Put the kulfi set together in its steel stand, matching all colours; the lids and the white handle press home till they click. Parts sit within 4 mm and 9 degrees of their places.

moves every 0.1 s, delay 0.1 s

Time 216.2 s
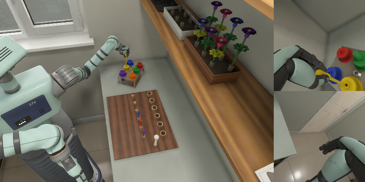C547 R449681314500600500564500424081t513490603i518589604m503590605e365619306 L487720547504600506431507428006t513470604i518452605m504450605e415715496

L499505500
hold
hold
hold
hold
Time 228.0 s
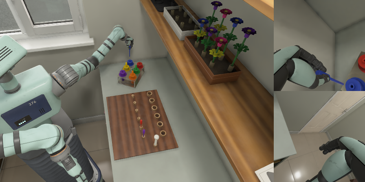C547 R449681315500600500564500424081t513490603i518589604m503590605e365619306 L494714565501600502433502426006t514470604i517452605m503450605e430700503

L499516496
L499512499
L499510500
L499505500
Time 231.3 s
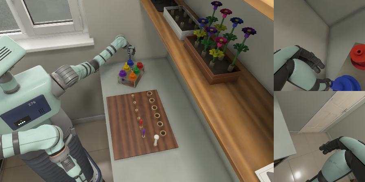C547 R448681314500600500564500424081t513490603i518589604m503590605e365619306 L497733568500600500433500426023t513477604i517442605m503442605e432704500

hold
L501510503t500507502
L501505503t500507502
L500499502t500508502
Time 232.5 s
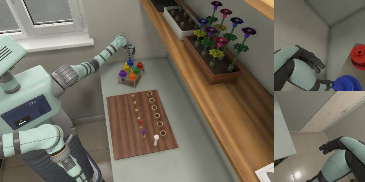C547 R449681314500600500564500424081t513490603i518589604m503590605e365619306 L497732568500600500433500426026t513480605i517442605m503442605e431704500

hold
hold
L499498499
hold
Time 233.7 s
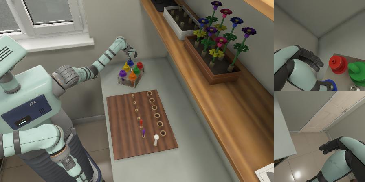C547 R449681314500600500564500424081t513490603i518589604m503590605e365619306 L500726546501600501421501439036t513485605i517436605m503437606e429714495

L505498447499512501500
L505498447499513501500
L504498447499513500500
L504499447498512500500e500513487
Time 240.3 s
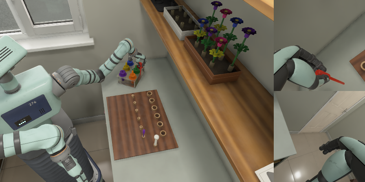C547 R449681314500600500565500424081t513490603i518589604m503590605e365619306 L514710510500600499406500467006t513470604i518452605m503450605e441715489

L499490554501488500500
L499490553502488500500
L498490553502488500500
L498491553502488500500
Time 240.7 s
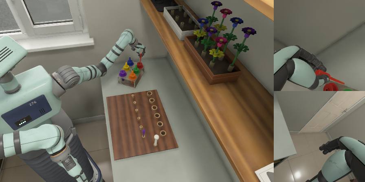C547 R449681314500600500565500424081t513490603i518589604m503590605e365619306 L515705534500600499413499451006t513470604i518452605m503450605e445705494

L499497549502489500500
L499504541502490500500
L499512526
L499518511502497499500
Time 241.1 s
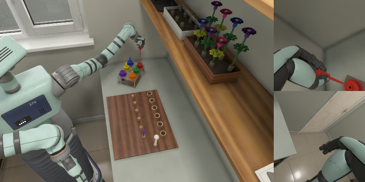C547 R449681315500600500565500424081t513490603i518589604m503590605e365619306 L515705555499600499422499437006t513470604i518452605m503450605e447693500

L499513503
hold
L498499499500500500500
hold
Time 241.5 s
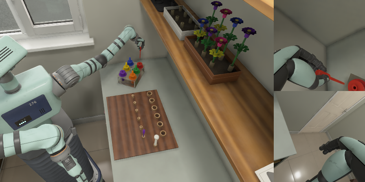C547 R449681315500600500564500424081t513490603i518589604m503590605e365619306 L515710558500600500424500435006t513470604i518452605m503450605e446694499

L498500498
L497510493502500499500
L495519488504500498500
L496520490
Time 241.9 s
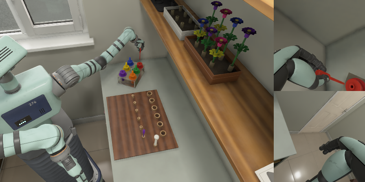C547 R449681315500600500564500424081t513490603i518589604m503590605e365619306 L514714556501600502424502435006t513470604i518452605m503450605e444697499

L498516496
L498513499
L498509500
L499504500
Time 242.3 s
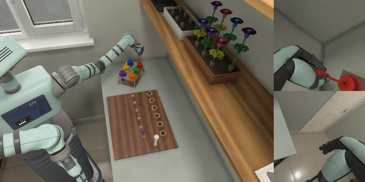C547 R449681314500600500564500424081t513490603i518589604m503590605e365619306 L514721555502600504424504435006t513470604i518452605m503450605e441704497

hold
hold
hold
L498515499
L498531500
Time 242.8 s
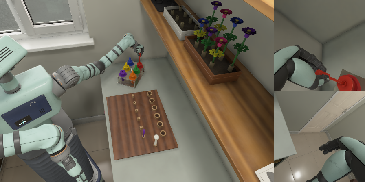C547 R449681315500600500564500424081t513490603i518589604m503590605e365619306 L514722555502600504424504435006t513470604i518452605m503450605e441705496

L499535500
L499531500
L498517500
L499504499
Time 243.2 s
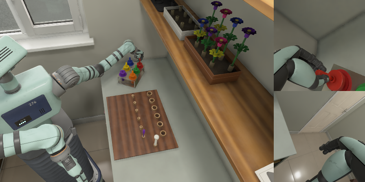C547 R449681315500600500564500424081t513490603i518589604m503590605e365619306 L514736555502600503424503435006t513470604i518452605m503450605e439710494

hold
hold
Lt500493498i500504499
L499499500t500498499i500501499m500501499
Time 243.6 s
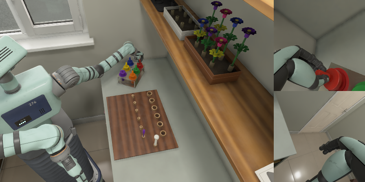C547 R449681314500600500564500424081t513490603i518589604m503590605e365619306 L514738554502600503424504435006t513470604i518452605m503450605e439710494

Lt500501500i500499500m500499500
Lt500501500m500498500
Lt500501500i500498500m500498500
L498495500t500502500i500497500m500498500
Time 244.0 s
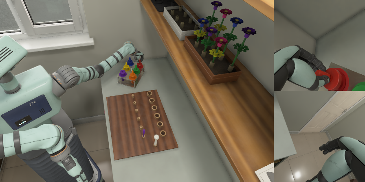C547 R449681315500600500564500424081t513490603i518589604m503590605e365619306 L514738555502600503424504435009t513471604i518450605m503449605e439710494

L498486500499500500500t500506500i500493500m500494500
L500477501498500501500t500507500m500494500
L505480506498500501500i500495500
L508489511498500501500
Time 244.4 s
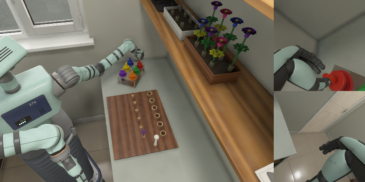C547 R449681315500600500564500424081t513490603i518589604m503590605e365619306 L515732555501600502424502435021t513477604i518444605m503443605e440708495

L507496510
L504501507
L501506503i500499501
L499509500
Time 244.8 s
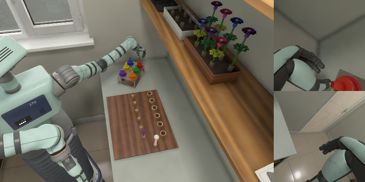C547 R449681315500600500565500424081t513490603i518589604m503590605e365619306 L518732559500600500424500435024t513479604i518442605m503442605e445700497

L498510500
L498514500t500501501
L500515501
L500513503t500505502
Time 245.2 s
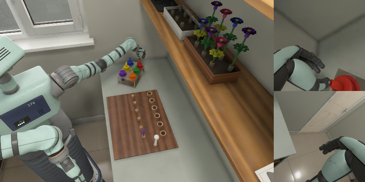C547 R448681313500600500564500424081t513490603i518589604m503590605e365619306 L517733558501600500424501435021t512475603i518441606m503442605e446700497

L500509503t501506502
L500504503t502507502
L500498502
L499494500t502506502
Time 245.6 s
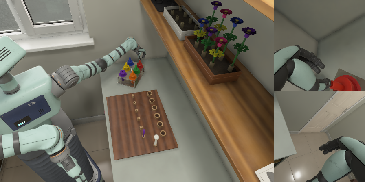C547 R449681314500600500564500424081t513490603i518589604m503590605e365619307 L518733559500600500424500435024t512478604i518442606m503442605e446700497

L498493499
Lt500499500
Lt499497499
hold
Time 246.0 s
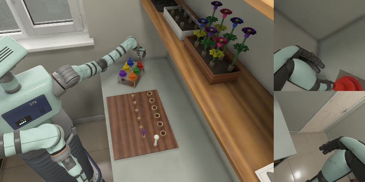C547 R449681315500600500564500424081t513490603i518589604m503590605e365619306 L518732559500600500424500435028t514482606i518442606m503442605e445700497

Lt499498499
hold
L500499500
L500499499
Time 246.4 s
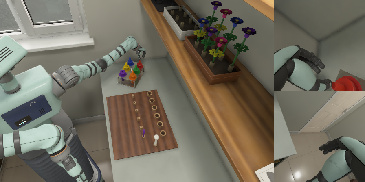C547 R449681315500600500564500424081t513490603i518589604m503590605e365619306 L518732559500600500424500435025t513480604i518442606m503442605e445700497

L499498499
hold
hold
hold
L499490491500502500500t500505500i500495500m500494500
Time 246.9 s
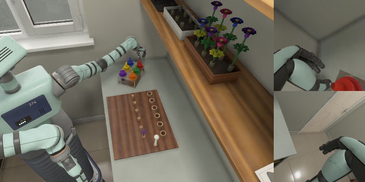C547 R449681314500600500564500424081t513490603i518589604m503590605e365619306 L518732559500600500424500435025t513480604i518442606m503442605e446700497

L499482479500505500500
L498484464500508500500
L498490452500510500500
L498494446499512500500t500501500
